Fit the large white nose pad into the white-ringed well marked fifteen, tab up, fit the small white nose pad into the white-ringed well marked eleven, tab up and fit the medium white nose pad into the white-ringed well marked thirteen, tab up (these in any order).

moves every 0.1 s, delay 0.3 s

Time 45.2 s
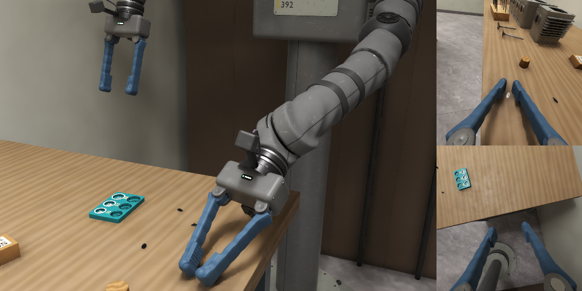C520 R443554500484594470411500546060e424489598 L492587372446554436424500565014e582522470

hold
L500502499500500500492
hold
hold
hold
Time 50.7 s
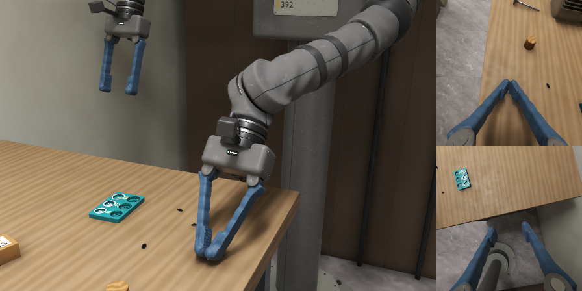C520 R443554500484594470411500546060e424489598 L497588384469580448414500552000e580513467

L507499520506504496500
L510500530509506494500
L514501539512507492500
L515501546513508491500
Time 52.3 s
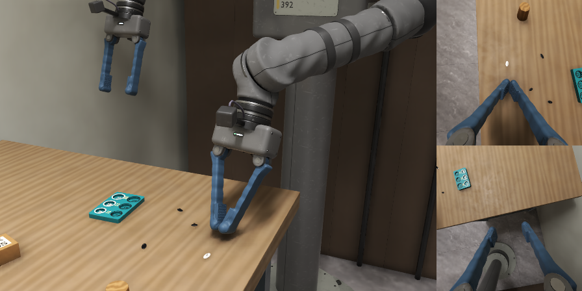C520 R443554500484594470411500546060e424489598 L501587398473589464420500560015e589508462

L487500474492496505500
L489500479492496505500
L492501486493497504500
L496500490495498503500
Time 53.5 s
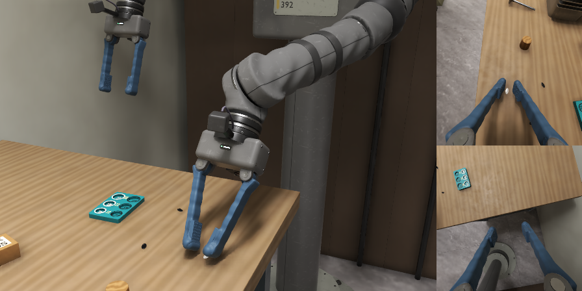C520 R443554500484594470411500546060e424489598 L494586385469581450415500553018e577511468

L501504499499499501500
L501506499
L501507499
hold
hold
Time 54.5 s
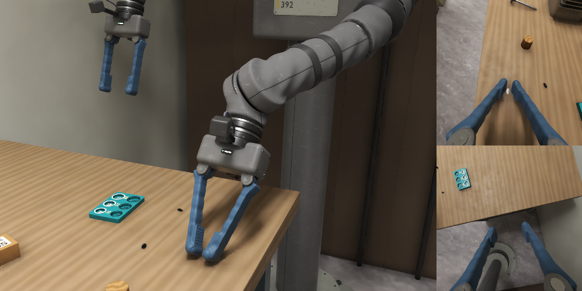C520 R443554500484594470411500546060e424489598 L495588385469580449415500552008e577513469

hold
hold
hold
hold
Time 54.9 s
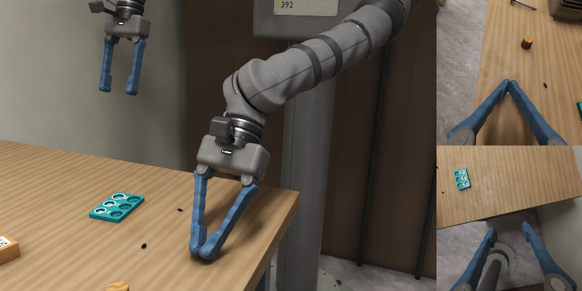C520 R443554500484594470411500546060e424489598 L495588385469580449415500552000e577513469

L501502501
L502501503501500499500
L504501506
L505502509502500499500
L507502511503500499500
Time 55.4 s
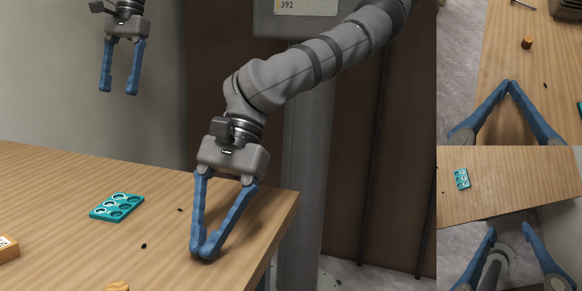C520 R443554500484594470411500546060e424489598 L495588385469580449415500552000e578512468

L508502513503500498500
L509502515504500498500
L509502515503500498500
L508502513503500498500
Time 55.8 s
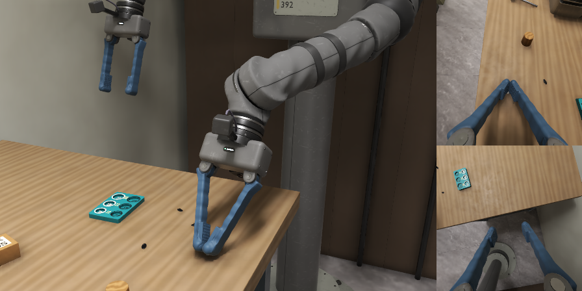C520 R443554500484594470411500546060e424489598 L496588388470582451415500552000e582512466

L507501511
hold
L503501505501500500500
hold
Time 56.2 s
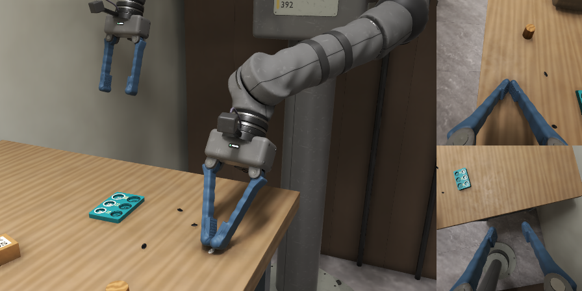C520 R443554500484594470411500546060e424489598 L499588392472584453415500552000e587511463

hold
hold
L500500500
hold
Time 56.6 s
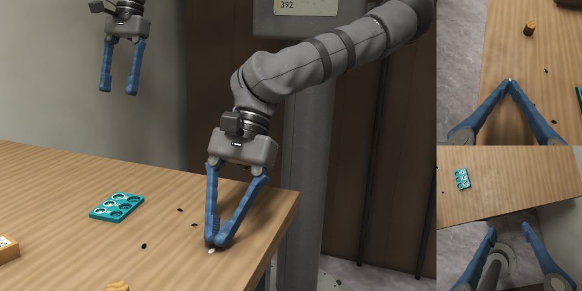C520 R443554500484594470411500546060e424489598 L500588393472584454415500552000e588510463

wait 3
L500497500
L500493499499501500511
L499489497497505496500
L497488493493510492533
L495487489488517486500
L494488486484523481540
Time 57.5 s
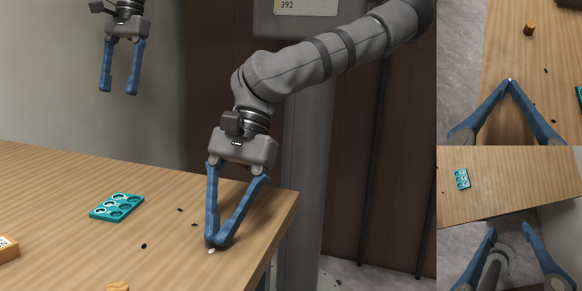C520 R443554500484594470411500546060e424489598 L500587393472584454415500553000e589509462

L493486483481528478532
L492486482480530476536
L492485481480530476500
L492484481480530476527
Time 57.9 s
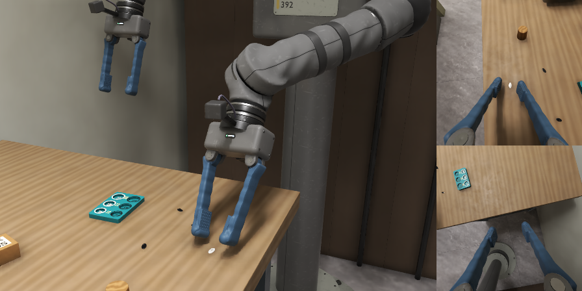C520 R443554500484594470411500546060e424489598 L498583390475582448428520566047e584506463

L492484481480530476500
L492485482480530476528
L492485482479530476500
L491487483480530477508
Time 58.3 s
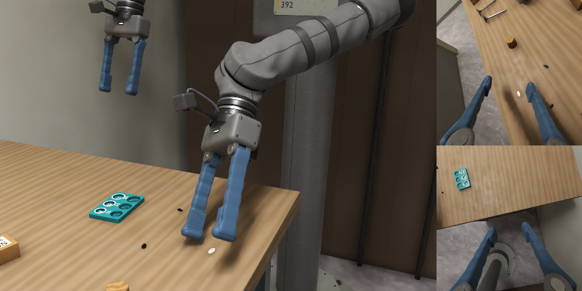C520 R443554500484594470411500546060e424489598 L496579384477575439462551577099e579504465

L492491484482527479500
L493497487485522483500
L496502492490514489500
L497505496495508494500
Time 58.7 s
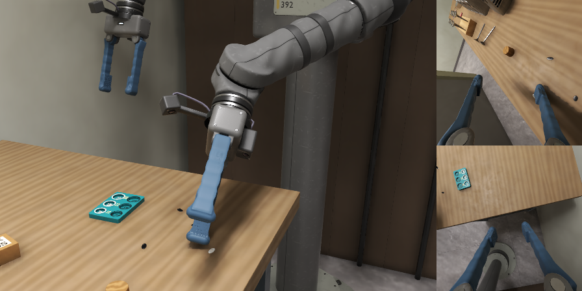C520 R443554500484594470411500546060e424489598 L493574378473567431504572569123e576503466

L499506498
L500506499
L500505500
hold
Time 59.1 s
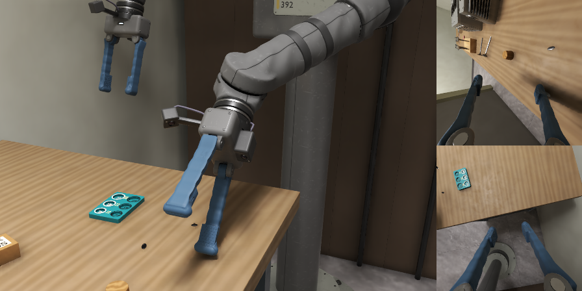C520 R443554500484594470411500546060e424489598 L492575375470563428524577559123e575505468

hold
hold
L501499501
L502498503
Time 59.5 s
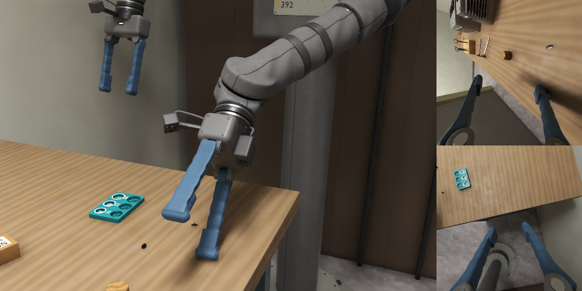C520 R443554500484594470411500546060e424489598 L492576375470563429524578558123e575506468

L502498505
L503499508
L503500510
L505500512
L506500514
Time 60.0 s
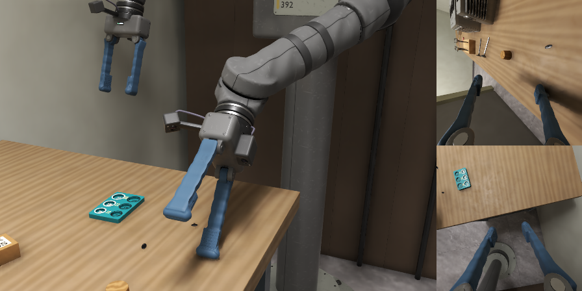C520 R443554500484594470411500546060e424489598 L492576376470563428524578558123e577504466

L507501517
L507500516
L507500516
L506500513
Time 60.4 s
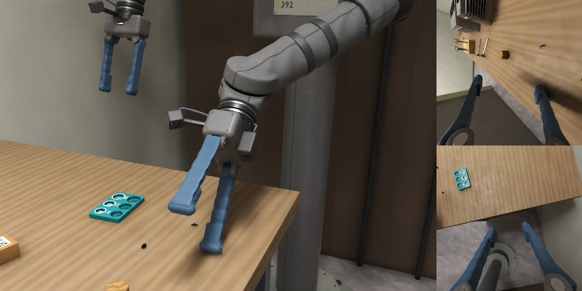C520 R443554500484594470411500546060e424489598 L494575380470563428524578558123e581501463

L504500510
hold
hold
hold
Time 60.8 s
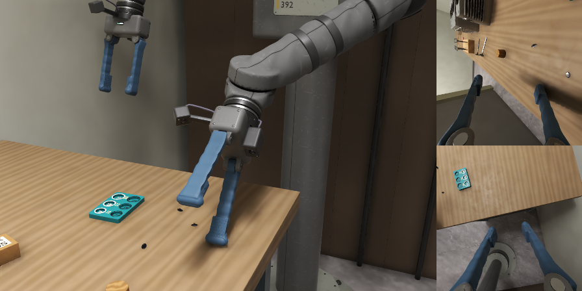C520 R443554500484594470411500546060e424489598 L496575385470563428524578558123e585498461

hold
hold
L501500503
L502500506
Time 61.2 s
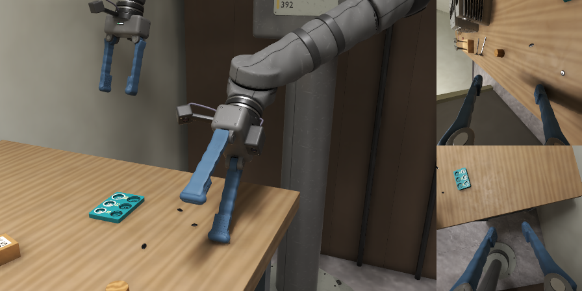C520 R443554500484594470411500546060e424489598 L496575386470563428524578558123e586498461

L504500510
L506501513
L507501516
L507501517
L507500518
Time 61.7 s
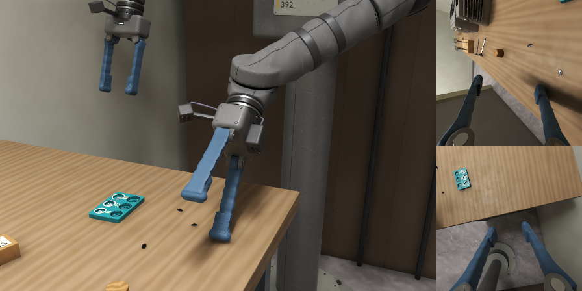C520 R443554500484594470411500546060e424489598 L497575388470563428524578558123e587497460

L508500519
L508500519
L508500519
L507500519
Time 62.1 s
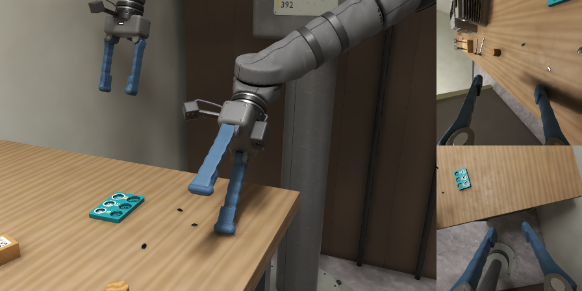C520 R443554500484594470411500546060e424489598 L499576394470563428524578558123e591495459

L508500518
L508500517
L507501516e503492499
L505501512
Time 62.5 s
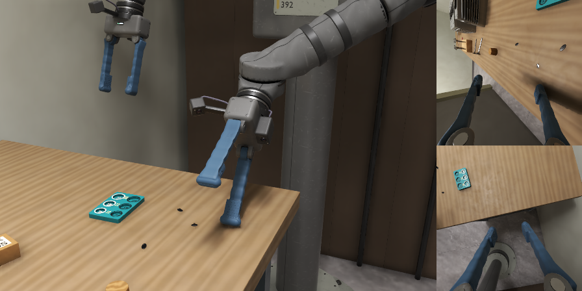C520 R443554500484594470411500546060e424489598 L502575400470563428524578558123e593493458

L503501509
L501499504
L500496500500499500486
L499493498
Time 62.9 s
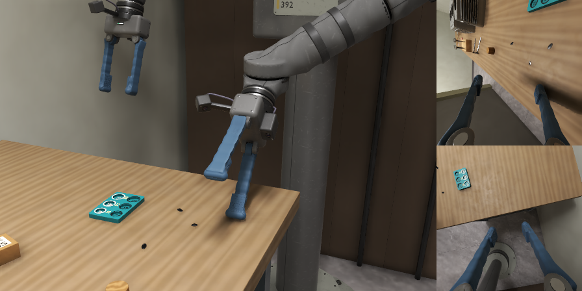C520 R443554500484594470411500546060e424489598 L504576404470563428524578558123e594491457

L499492498501500500460
L501497503508501498460
L503505508517501496460
L505512514526502494465
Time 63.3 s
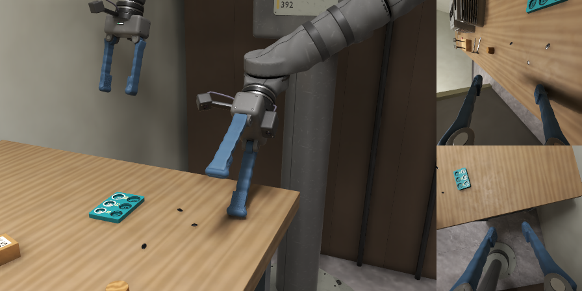C520 R443554500484594470411500546060e424489598 L504574405470563428524578558120e594490457

L505517518532503493460
L505520522536503493466
L505521523538503493500
L505520524539503493500
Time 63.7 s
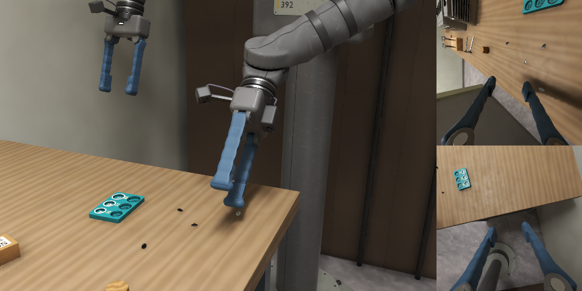C520 R443554500484594470411500546060e424489598 L505576407473576441528564571040e596488457

L505518524538504493500
L504514522533504495500
L502510520527503496500
L501505513517502498500
